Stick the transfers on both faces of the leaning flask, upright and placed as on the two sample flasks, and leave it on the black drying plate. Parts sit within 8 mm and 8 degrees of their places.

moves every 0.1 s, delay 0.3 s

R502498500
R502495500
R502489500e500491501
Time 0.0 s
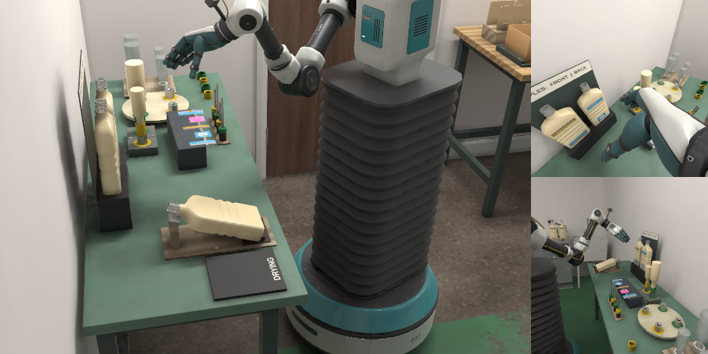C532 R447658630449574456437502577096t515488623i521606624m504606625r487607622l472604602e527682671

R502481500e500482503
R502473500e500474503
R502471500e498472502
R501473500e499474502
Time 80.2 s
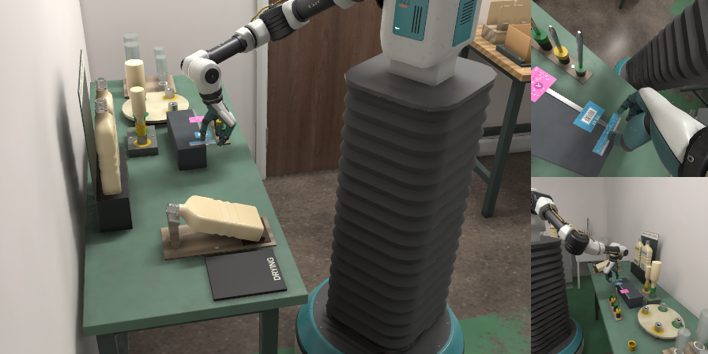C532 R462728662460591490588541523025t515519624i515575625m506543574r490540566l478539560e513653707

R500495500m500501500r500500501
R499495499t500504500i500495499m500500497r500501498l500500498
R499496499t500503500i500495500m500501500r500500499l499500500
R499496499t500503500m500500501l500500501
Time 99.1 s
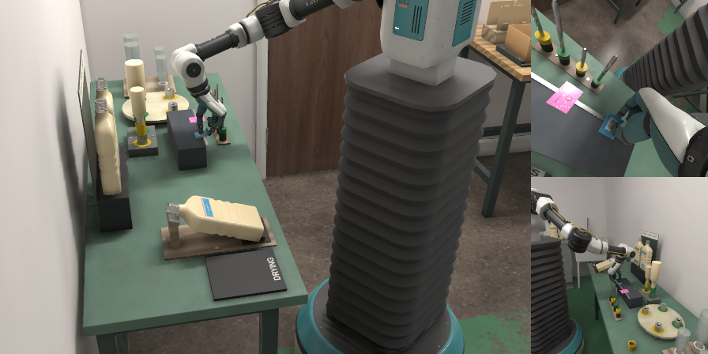C532 R458726673471596492592530524001t515534625i516557626m506544574r490540566l478539560e510650708

R501499499t500502501i500497501m500500501r500500501
Rt500502501m500500501r500500501
Rt500504500i500497500
Rt500502499i500498499
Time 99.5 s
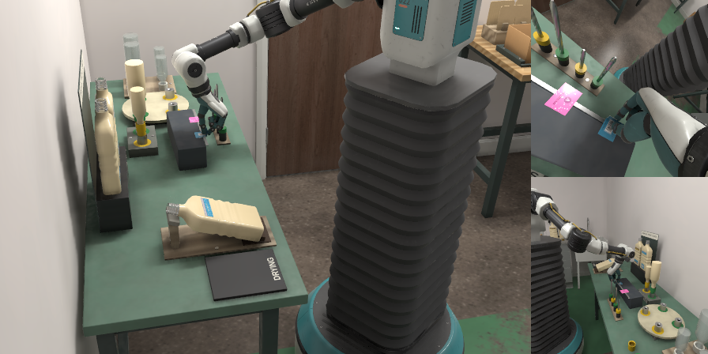C532 R459726674472596492592529524000t515538624i516553625m506544574r490540565l479539559e510649708

Rt500506498i501494498m500500498r500501498l500500498
Rm500500497r500500497l500500497
R500498499i501494498m500500497r500500497
R499496499m500500497r500500497l500500497
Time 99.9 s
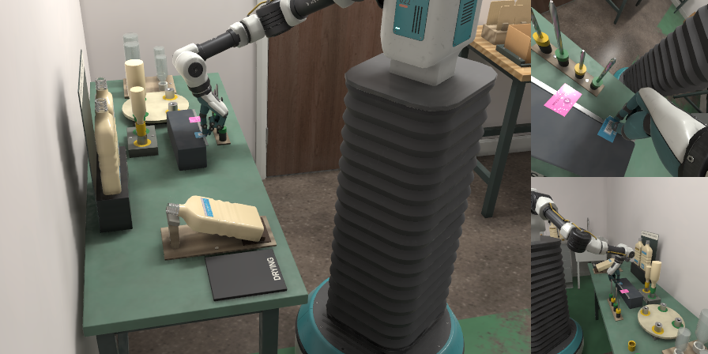C532 R459726674471596492592530524000t515539625i516552626m506544574r490540566l479539560e510649708

R499493499m500500497r500500497
R498489498m500500497l500501498
R496485498m500500497r500501498l500501498
R494479497i501494498
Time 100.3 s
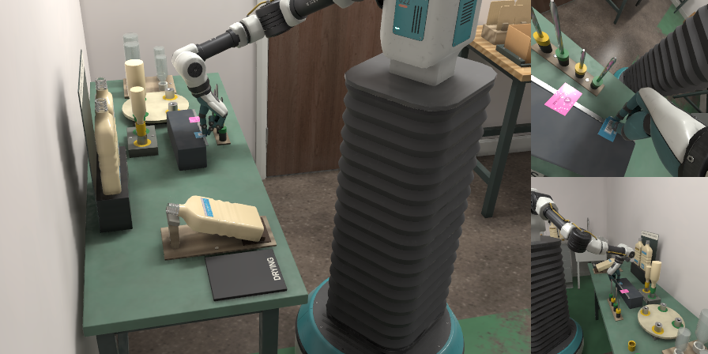C532 R459726673472596492592529524000t515540624i517552626m506544570r490540562l479539556e510649708

R493474497
R493476497
R495481498
R497489499
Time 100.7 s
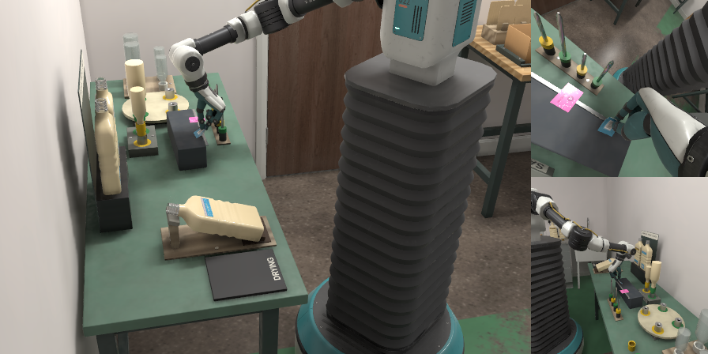C532 R456719673471596492592530524000t515540624i517551625m506544567r490541560l478540554e508645709

R500495499
hold
hold
R502491489501501502500
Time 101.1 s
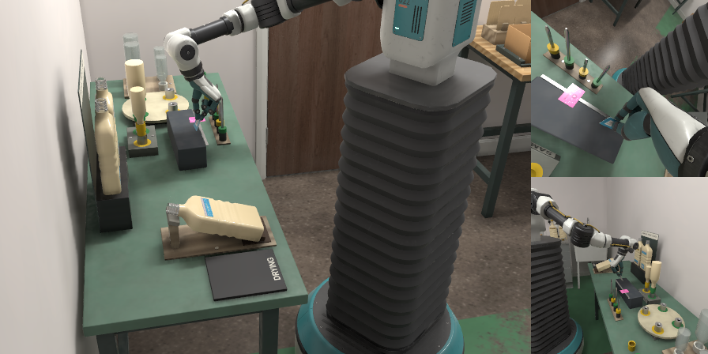C532 R454713672471596492592530524000t515540624i517551625m506544567r490541560l478540554e506643709

R503485477501504504500
R511486462501508507500i501495499
R519491453500512510500t501504499
R526495446498515512500
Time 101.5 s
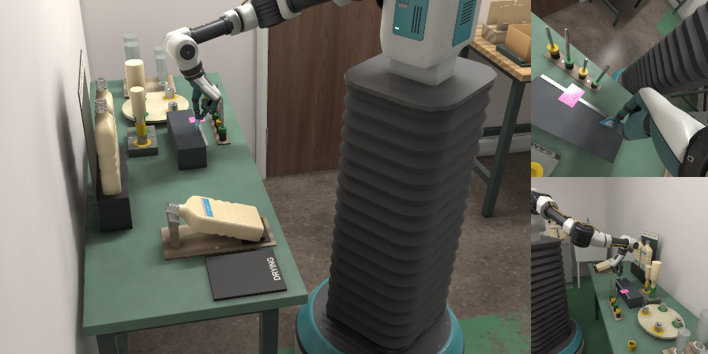C532 R454711669470595493592531523000t515540624i517551625m506544567r490541560l478540554e506643708

R527498445495517512500
R528503443491520512500m500500501l500500501
R527507442489524511500
R526511442486527509500
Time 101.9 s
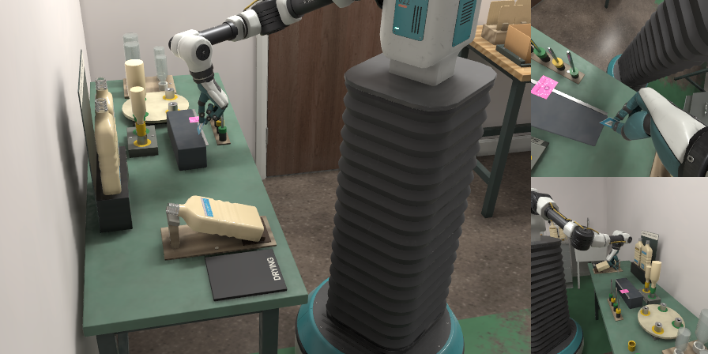C532 R462708650455589499589545506000t515539624i517551626m506544567r490541560l478540554e508651704

R525513443484529506500
R526512445483530503500
R528509447483531501500
R530505450483532498500
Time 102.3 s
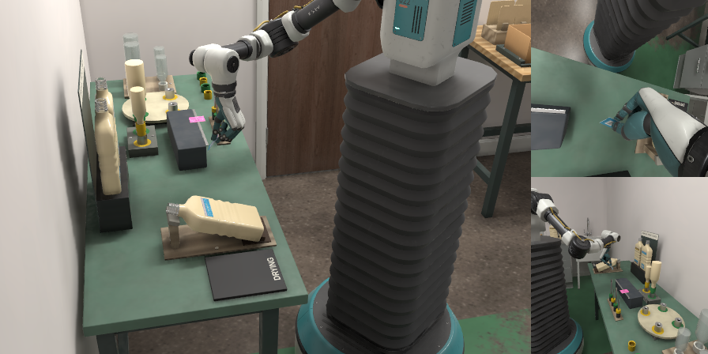C532 R472711626443582503577555468000t515539625i517551626m506544568r490541560l478540555e516666694

R530502452482531495500
R529499455482530493500
R528497458482529492500
R525497461483527491500
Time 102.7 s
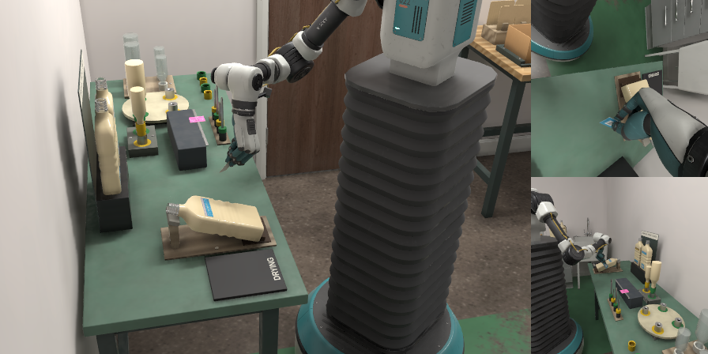C532 R483715604446584509552542425000t515539624i517551626m506544568r490541560l478540555e528679683

R520499466484524492500
R512504476489516494500
R505508486493509496500
R501507494497504498500
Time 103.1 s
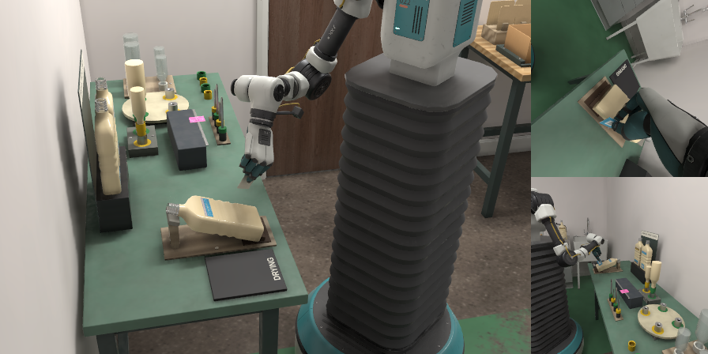C532 R494715587460591507519516403000t515539625i517551626m506544568r490541560l478540555e540686673

hold
R501499499
hold
R501499499
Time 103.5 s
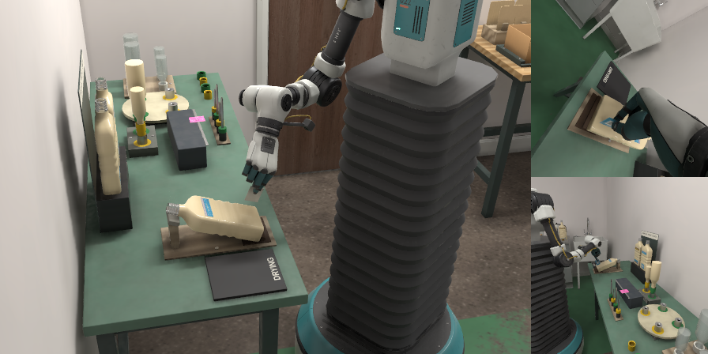C532 R496718581465594503507506400000t515539625i517551626m506544568r490541560l478540555e543687671

R497503498
R495507497499500501500
R496508495
R498508493
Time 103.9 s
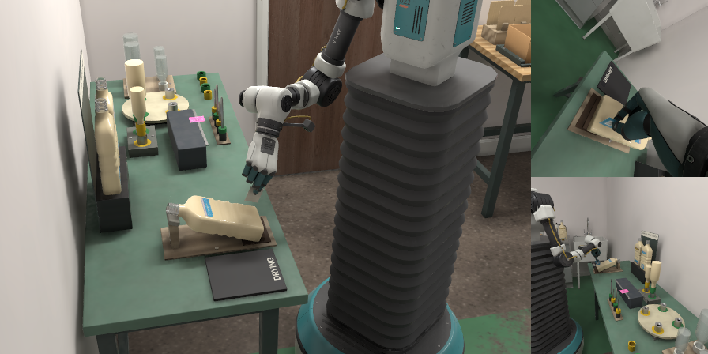C532 R496719581465594503507506400000t515539625i517551626m506544568r490541560l478540555e543687671

R499506493
R500505493
R501505491498500500500
R501505488496499499500
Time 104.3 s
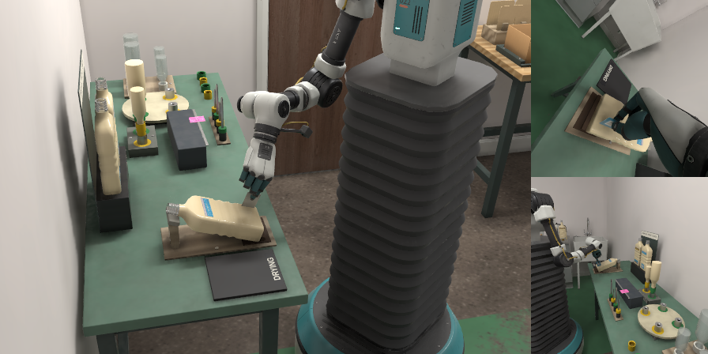C532 R494722579464593503507506400000t515539625i517551626m506544568r490541560l478540555e544688669

R501505488494497498500
R500505490493497498500
R500504495495498499500
hold
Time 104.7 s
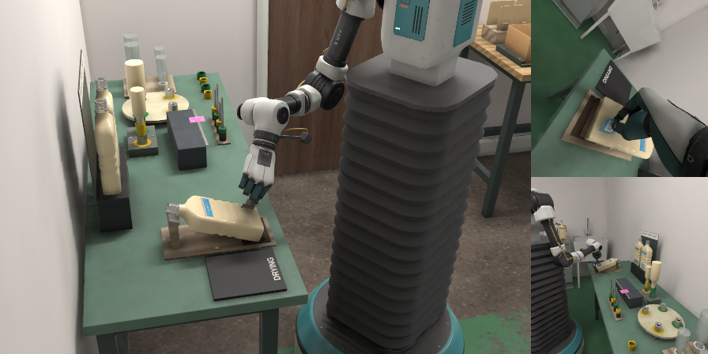C532 R494725575465594499508502400000t515539625i517551626m506544568r490541560l478540555e544688666

hold
hold
R500502498496499499500
R498506498493498498500
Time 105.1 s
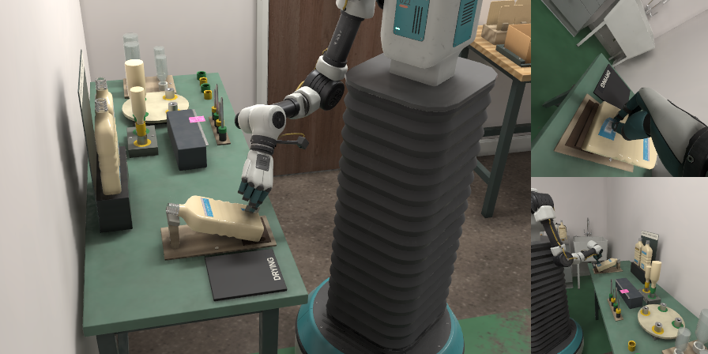C532 R494726573467594493511496401000t515539625i517551626m506544568r490541560l478540555e544688667

R498507499494498499500
R498504499497499500500
R500503498497499499500
R500504498496499499500
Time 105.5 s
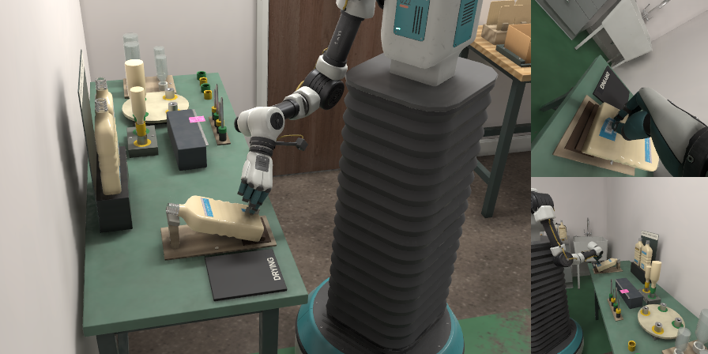C532 R493728572468594486513490401000t515539625i517551626m506544568r490541560l478540555e544688668

hold
Rt501503499i500497499r500500501
Rt500501500i500499500r500500501
Rt500499500i500501500r500500499
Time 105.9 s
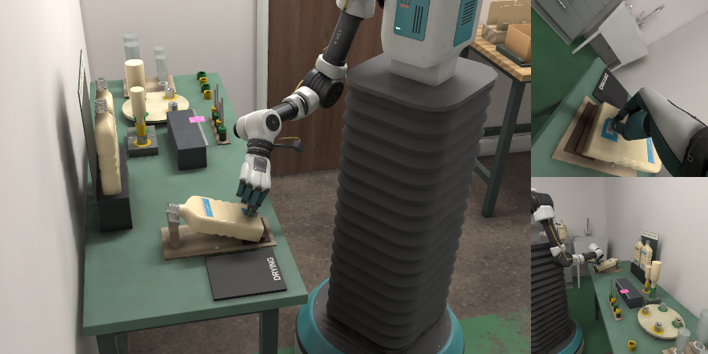C532 R493729572469593481514484402000t515539625i517551626m506544568r490541560l478540555e544688669

R500503499t500496500i500503500r500500499
Rt500494500i499505500
Ri499506500
Ri499506500
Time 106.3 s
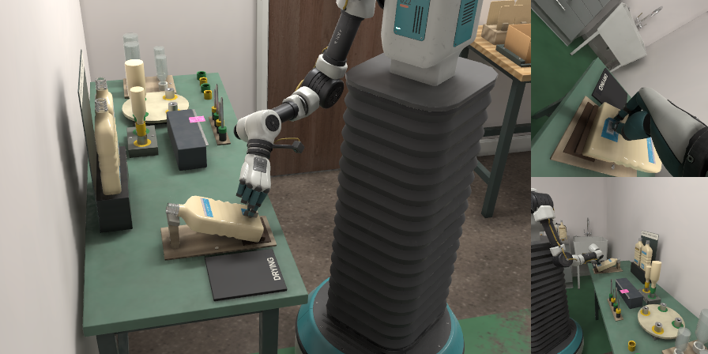C532 R493729572469593481514484402000t515539624i517552626m506544568r490541560l478540555e544688669

Rt501494501i500508499
Rt501493502i500509499
Rt501492502i500509498
Rt501486503i499513498m500500502r500500502l500500501
